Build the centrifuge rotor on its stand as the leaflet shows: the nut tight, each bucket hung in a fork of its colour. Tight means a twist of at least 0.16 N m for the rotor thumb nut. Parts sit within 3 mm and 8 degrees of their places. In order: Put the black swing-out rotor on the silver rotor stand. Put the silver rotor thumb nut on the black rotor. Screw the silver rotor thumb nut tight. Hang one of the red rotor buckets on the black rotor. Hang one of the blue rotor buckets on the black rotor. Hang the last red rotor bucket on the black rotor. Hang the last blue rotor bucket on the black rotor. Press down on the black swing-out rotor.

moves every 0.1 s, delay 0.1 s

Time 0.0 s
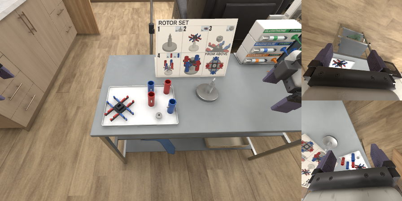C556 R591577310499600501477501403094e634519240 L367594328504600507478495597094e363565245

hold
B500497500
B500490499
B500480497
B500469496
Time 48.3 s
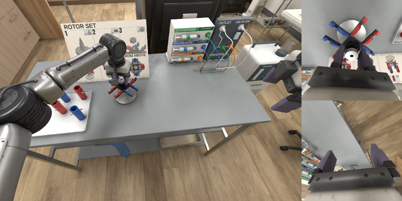C556 R591577310499600502477501403094e633519240 L467617359500600500400500504039e421571292

L500500500500442500500e500499500
L500501500500442500500
Re499499500 L500500500500442500500e500498500
L500500500500442500500
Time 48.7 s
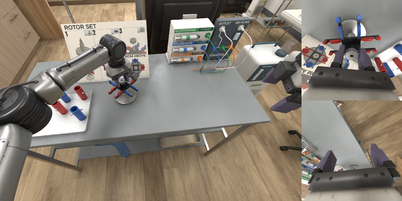C556 R591577310499600502477501403094e633519240 L467618359500600500429500430039e421572291

L500499500500442500500
L500500500500442500500e500501500
Re502503500 L500501500500442500500
L500500500500442500500
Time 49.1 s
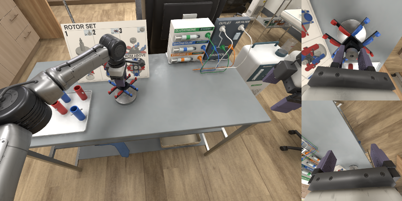C556 R591577310499600502477501403094e633519240 L467618359500600500503500400039e421572292

L500500500500442500500e500499500
L500499500500442500500
L500500500500442500500
L500501500499442500500e501499500
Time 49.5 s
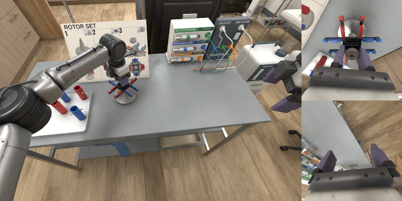C556 R591577310499600502477501403094e634519240 L467618359500600500575500434039e421572291

L500500499500442500500
L500499500500442500500
L500500500500442500500
L500501500500442500500e500500500
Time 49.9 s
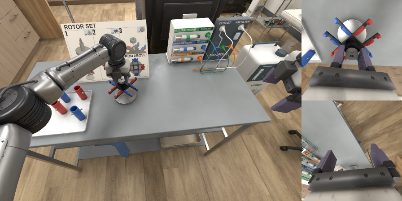C556 R591577310499600501477501403094e634519240 L467618359500600500599500511039e421572291

L500500500500443500500
L499499500500442500500
L500500500500442500500e499500499
L500500500500442500500
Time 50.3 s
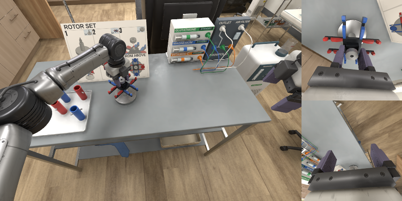C556 R591577310499600502477501403094e634519240 L467617359500600500560500580039e421572291

L500500500500442500500
L500501500500442500500e500501500
L500500500500442500500
L500499500500446500500
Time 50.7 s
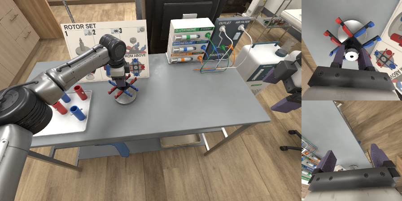C556 R591577310499600502477501403094e634519240 L467618359500600500482500598039e421573292

L500500500500465500500
L500500500500486500500
hold
hold
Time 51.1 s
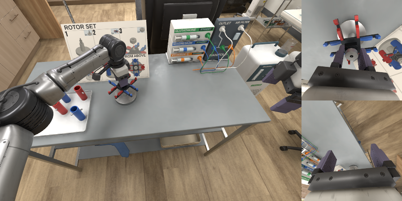C556 R591577310499600501477501403094e634519241 L467618359500600500444500583039e421573291

L500500500500500500487
hold
hold
hold
hold
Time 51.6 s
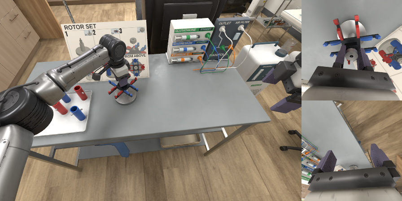C556 R591577310499600501477501403094e634519241 L467618359500600500444500583031e421573291

L500500500
Re499500500 L500500500500504500500e500496500
L500500500500522500495e500497500
L500500500500542500500
L500500500500553500500
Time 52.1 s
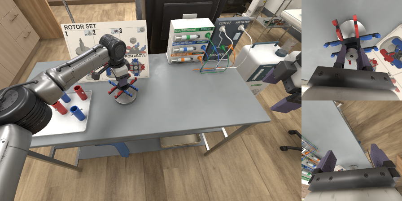C556 R591577310499600501477501403094e633519240 L467618359500600500454500589031e421572291

L500500500500556500500e500498500
L500500500500556500500
L500500500500556500500
L500500500500556500500
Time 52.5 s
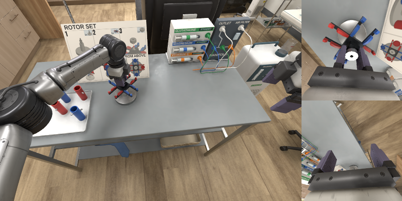C556 R591577310499600501477501403094e634519240 L467618359500600500529500596031e421572291

L500500500500556500500e499498499
L500500499500556500500
L500500499500556500500
L500500499500556500500
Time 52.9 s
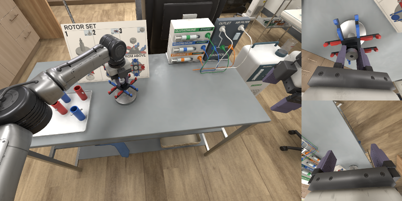C556 R591577310499600502477501403094e633519240 L467618359500600500588500547031e421572291

L500500499500556500500e500497501
L500500499500556500500
L500500499500556500500
L500500499500555500500
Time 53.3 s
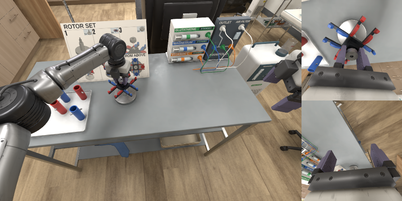C556 R591576310499600501477501403094e633519240 L467617359500600500595500470031e421571291

L499500499500554500500e499499500
L499500499500546500500
L500500500500535500500
L500500500500520500500
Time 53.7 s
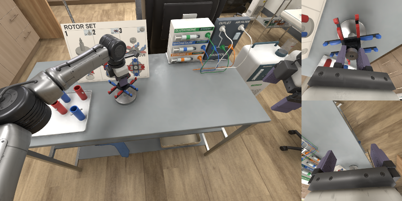C556 R591577310499600502477501403094e633519240 L467618359500600500551500414031e421572291

hold
hold
L500500500
L500500500500501500516
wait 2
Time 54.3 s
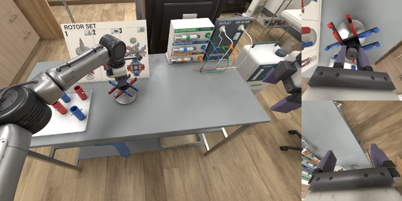C556 R591577310499600501477501403094e633519240 L467618359500600500536500407031e421572291

hold
hold
hold
L500499500
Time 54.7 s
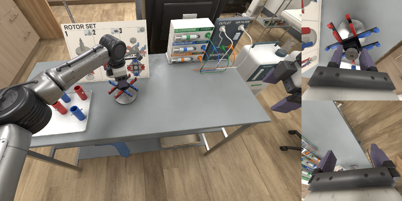C556 R591577310499600502477501403094e633519240 L467618359500600500535500406047e421572291

L500491500
L497483500501497500500
L485479499503489500500
L472482498505480500500e471488490
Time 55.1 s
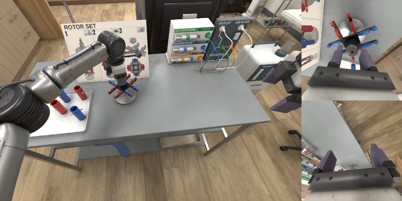C556 R591577310499600502477501403094e633519240 L466614359500600501538501408047e420570291

L461488497507475499500
L458494496508474498500
L457497496508474497500
L457500496507474497500
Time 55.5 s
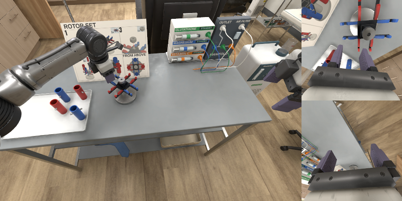C556 R591576310499600502477501403094e633519240 L451608357499599511567509427047e406566286

L456502496507474496500
L457503496508474495500e465503478
L457505496508474494500e466503476
L458507497508475494500e469504477
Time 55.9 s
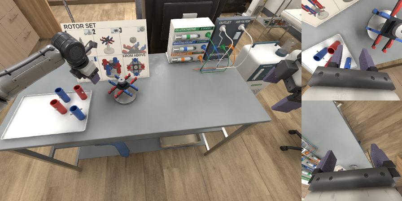C556 R591577310499600502477501403094e633519240 L433610355499598522590510457047e391569278

L458510497507475493500
L460511497507476493500
L469513497506480494500
L480513498505485495500
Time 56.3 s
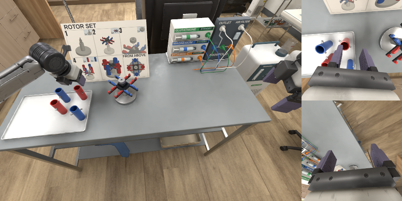C556 R591577310499600502477501403094e634519240 L416614354499595532600504492047e380571268

L490509499503491497500
L496506500501496499500
L499502501501499500500
L500501500
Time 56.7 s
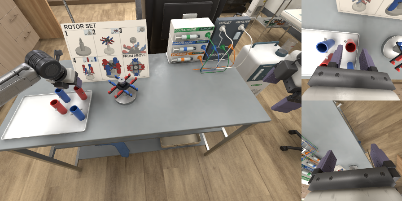C556 R591577310499600502477501403094e633519240 L412617353499594535600500504047e376574264

L500500500500500500500
hold
hold
L499510503
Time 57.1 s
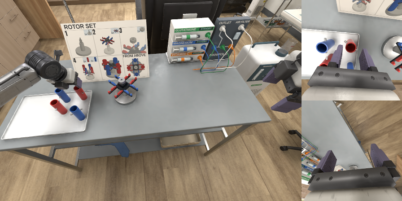C556 R591577310499600502477501403094e633519240 L412617353499593536600500504047e376574264

L498520505500499500500
L499524506
L500520507
L500513505
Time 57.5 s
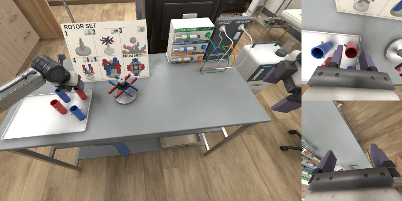C556 R591577310499600501477501403094e633519240 L412624356498593536600500505047e377577265

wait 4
L500500500500500500481
hold
hold
hold
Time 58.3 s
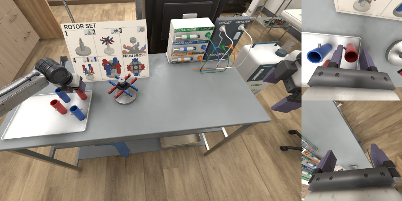C556 R591577310499600502477501403094e633519240 L412627356498593536600500505047e378579266

hold
hold
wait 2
L500498500
L500491500
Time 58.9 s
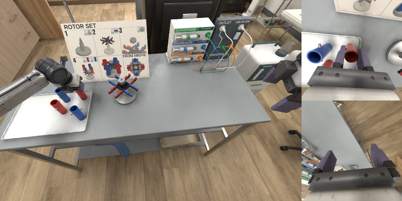C556 R591577310499600502477501403094e633519240 L412627356498593536600500505033e378579266

L500482501e499489500
L502473504500501500500
L507468507
L519465512500502500500
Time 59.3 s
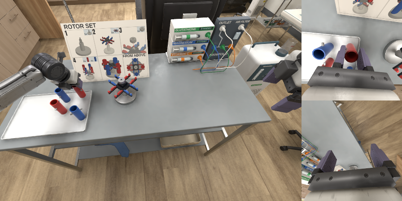C556 R591576310499600501477501403094e633519240 L412620357498593536600500504033e378575266

L531466517500503500500
L543470520500503500500
L548475521500503500500
L551481519500503500500e538487526
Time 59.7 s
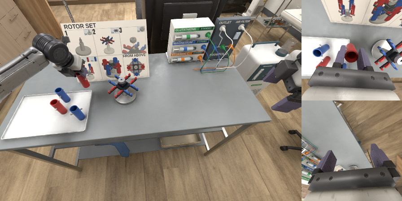C556 R591576310499600501477501403094e633519240 L423607363500594535600500501033e387570274

L552484518500503500500e540488524
L553487518501503500500e543490524
L554489517501503500500e545493522
L556492516500503500500e548494518
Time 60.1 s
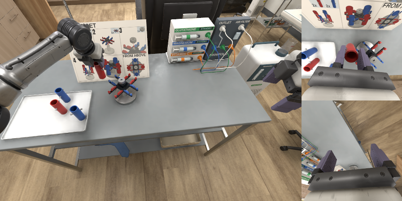C556 R591577310499600501477501403094e633519240 L444600371501594535600500496033e403566285

L556495514500503500500e551496518
L556499511500503500500e550498514
L554501508501503500500
L541509503
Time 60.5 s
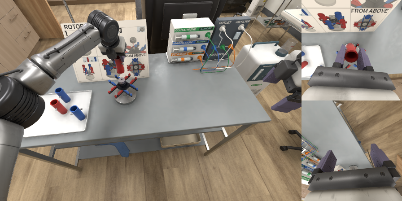C556 R591577310499600502477501403094e633519241 L467598377503594535600500492033e424564292

L525509497
L509507496500501500500
hold
L500500500
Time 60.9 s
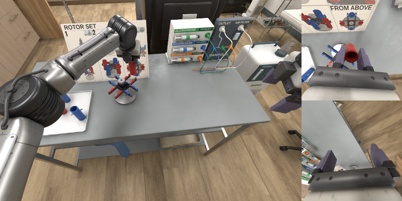C556 R591577310499600501477501403094e633519241 L479601378503593536600501490033e432566294

hold
hold
hold
L499507499500501499500
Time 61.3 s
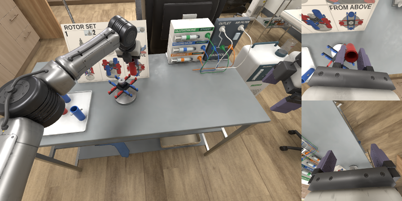C556 R591577310499600501477501403094e634519241 L480602377503593535599500490033e432566294

L499515498500502499500
L496522495
L495524493
L493525492
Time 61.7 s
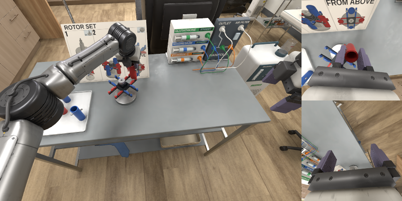C556 R591577310499600501477501403094e633519240 L479608376505593535599500488033e430569294

L494523492e486509497
L496520495
L498516498
L500512500
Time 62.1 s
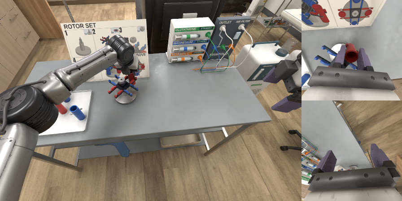C556 R591576310499600501477501403094e634519240 L477616373505593535599499488033e425573293

L500509500
L500505500
hold
hold
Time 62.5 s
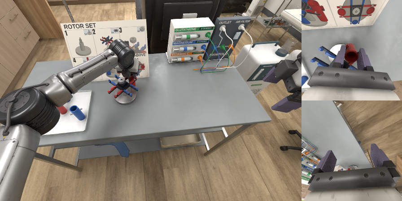C556 R591576310499600501477501403094e633519240 L477619373505593535599500488033e425575292

L500501500500500500514
hold
hold
hold
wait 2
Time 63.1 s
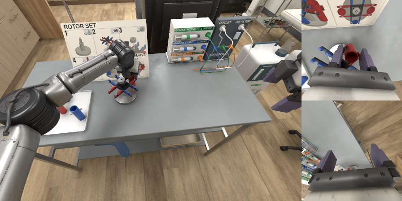C556 R591576310499600501477501403094e633519240 L477620373505593535599500488047e425575292

L500498500
L500491497
L498484494
L490479494500498500500
